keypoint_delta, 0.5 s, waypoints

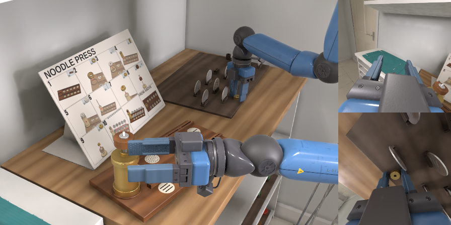R 264 647 1248, 0 100 -1, -59 1 81, 37. L -53 401 525, -100 0 -8, -8 0 100, 63. Base. Camera 670, 1 50 86, 100 -1 0

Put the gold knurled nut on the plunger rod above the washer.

R500501500486499519513499482 L500500500 B500500500
